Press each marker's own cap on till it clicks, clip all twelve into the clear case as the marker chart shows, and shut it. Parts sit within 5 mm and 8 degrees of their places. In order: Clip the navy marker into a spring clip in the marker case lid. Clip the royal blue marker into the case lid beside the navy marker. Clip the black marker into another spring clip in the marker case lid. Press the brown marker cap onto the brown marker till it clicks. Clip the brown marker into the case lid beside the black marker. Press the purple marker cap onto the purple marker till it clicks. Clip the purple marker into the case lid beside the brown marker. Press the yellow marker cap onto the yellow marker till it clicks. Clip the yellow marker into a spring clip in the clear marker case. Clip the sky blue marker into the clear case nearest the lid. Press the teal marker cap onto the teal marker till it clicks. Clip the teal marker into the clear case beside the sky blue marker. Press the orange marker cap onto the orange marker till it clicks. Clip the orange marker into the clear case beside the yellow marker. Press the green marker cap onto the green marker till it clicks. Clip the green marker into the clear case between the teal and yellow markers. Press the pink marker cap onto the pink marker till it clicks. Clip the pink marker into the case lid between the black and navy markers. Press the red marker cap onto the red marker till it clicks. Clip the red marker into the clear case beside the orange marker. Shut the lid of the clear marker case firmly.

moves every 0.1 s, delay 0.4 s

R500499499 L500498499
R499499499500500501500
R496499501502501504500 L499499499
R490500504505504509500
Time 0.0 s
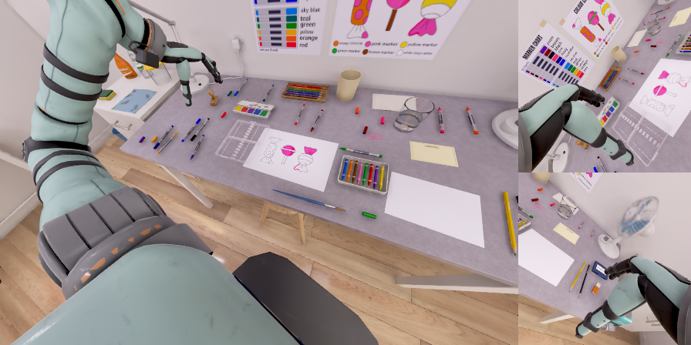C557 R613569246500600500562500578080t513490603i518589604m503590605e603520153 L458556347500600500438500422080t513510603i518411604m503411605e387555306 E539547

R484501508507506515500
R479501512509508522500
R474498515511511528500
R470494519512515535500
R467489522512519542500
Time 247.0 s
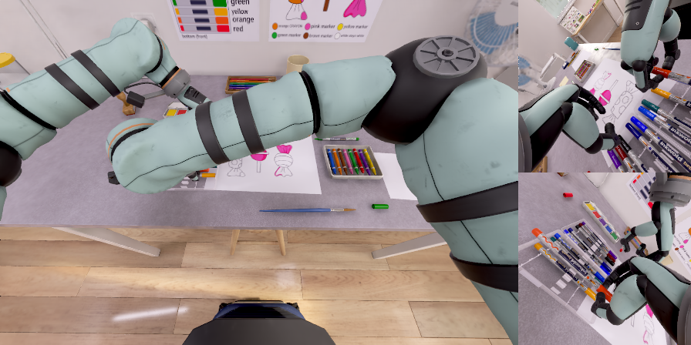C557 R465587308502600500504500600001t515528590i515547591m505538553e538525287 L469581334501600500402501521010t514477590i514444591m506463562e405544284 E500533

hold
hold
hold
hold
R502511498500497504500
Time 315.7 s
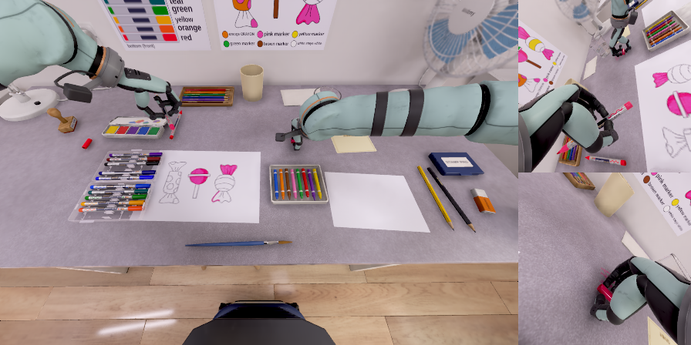C557 R527599342500600500499500600005t514526590i515552591m506537562e590531285 L446568335500600500416500446001t515472590i516454592m506463555e384530264 E500533

Rt501501499i501498499m500500499
Rt501504497i501496497m500500497
hold
R500496499t501506498i501495498m500500497
R500490499m500500497
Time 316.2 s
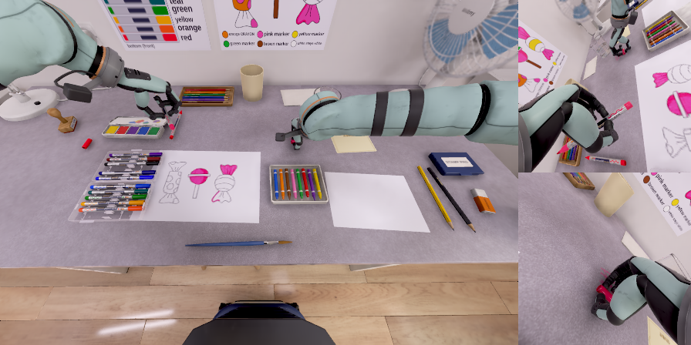C557 R527599342500600500499500600003t514527591i515549591m506537562e590531285 L446568335500600500416500446001t515472590i516454592m506463555e384530264 E500533

R500482499
R499477497500498501500i500495498m500500497 L503499496500501500500
R493480488500489500500i500494498 L516502481498507500500
R486487479500478500500 L531506466495514499500
R483490475500474500500m500500498 L537507460494517499500
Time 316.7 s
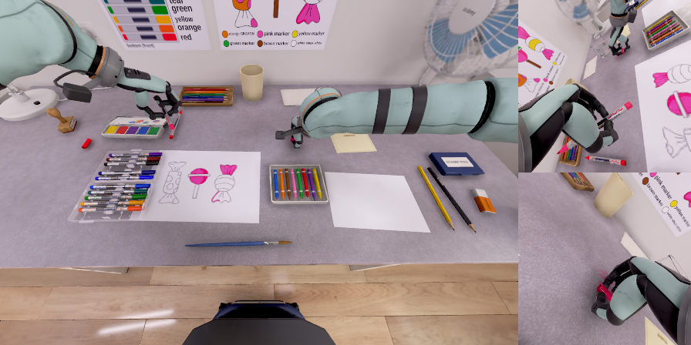C557 R527597342500600500499500600001t515529590i516548591m506537558e590530284 L446568335500600500416500446001t515472590i516454592m506463555e384530264 E500533

R483491474500473500500 L538507459494517499500t501496498i500503498
R482490475500473501500 L538508459494517499500t501495498i500504498
R482490474499472501500m500501498e504498497 L538508459494517499500m500499499
R482490474499473500500 L538508459494517499500t501494498i501505498m500499498
R482490474500473500500 L538508459494517498500i501505497
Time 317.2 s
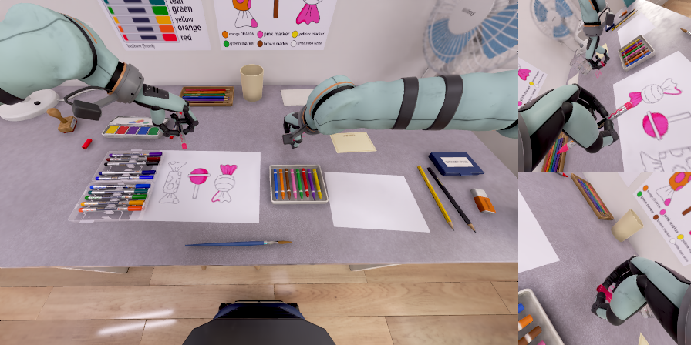C557 R520589333500600500467500594001t515528590i515548591m506537555e594527282 L459571321500600493407498464001t515472590i516454592m506463555e385531265 E500533

R482491474500473500500 L537508459493517498500e521508520
R482491475499473500500 L537508459494517499500t501493497i501507496m500500499
R482490475499473501500 L537508459494517499500i501506497
R483491476500474501500 L535507462494516499500
R490494485500484500500 L521503476497510499500
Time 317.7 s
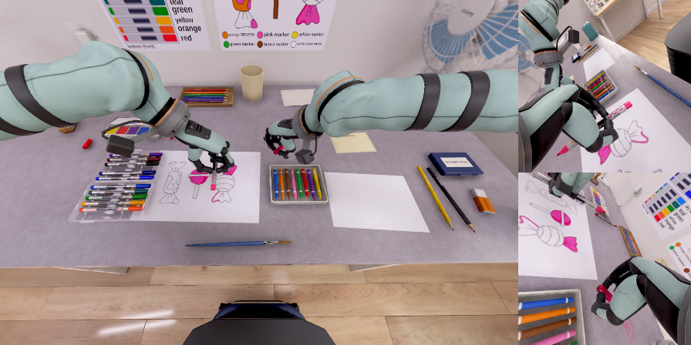C557 R510584320500600501424500565002t515528590i515548592m506538552e597526280 L480577298498598483400497496001t515471590i516454592m506462554e391535273 E500533

R496497494 L507500491t501494498
Lt501495498i501505498
Lt501497499i501503499m500500501
Lm500501502
hold
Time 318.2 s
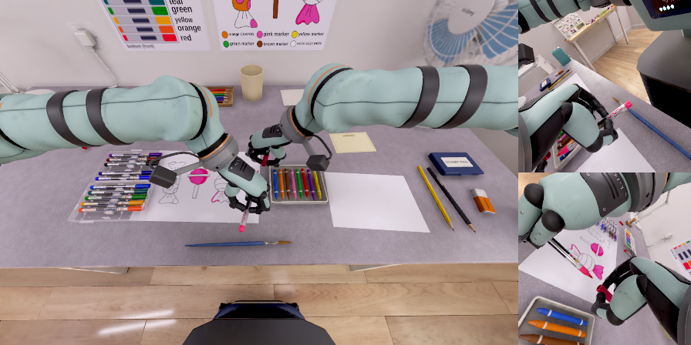C557 R502581309500600500405500531002t515528590i515548592m506538552e594527282 L495580281493597475402499521000t515471590i516454592m506462553e404539283 E500533

R500499499500499500500 L500498500501501499500m500501502
R499499498501497500500 L501498501503503499500
R498499497502497500500 L501499501503503499500
R499499496 L501499501
R499499495 L501499503
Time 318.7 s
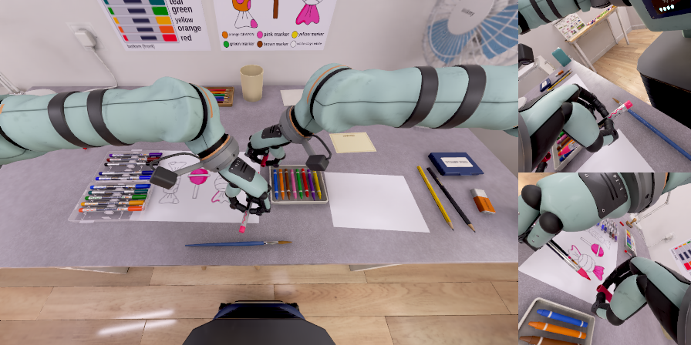C557 R502581309500600500405500530002t515528590i515548592m506538552e594527282 L495581281494597475402499521000t516472591i516454592m506463555e405539283 E500533

R499499493 L502498505
R498499492 L502498506
R498498492 L502499506
R498498493 L501499504501500500500
Rt500505498i501494496
